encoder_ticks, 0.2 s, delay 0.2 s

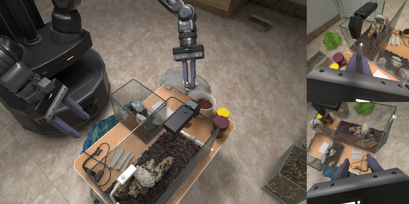R joints -11 23 -11 93 1 40 -36, 638 -170 546, 41 26 -87, 53 -85 0, 57. L joints 36 53 38 64 -5 42 -91, 756 232 481, 53 -55 -65, -84 -44 -31, 14. Torso joints 72. Camera 1044 -280 1079, -44 46 -77, 75 66 -2
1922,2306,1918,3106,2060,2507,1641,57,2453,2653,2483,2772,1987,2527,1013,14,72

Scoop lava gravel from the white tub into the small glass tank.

1922,2306,1917,3106,2060,2506,1642,57,2545,2782,2626,2715,2112,2455,937,0,72
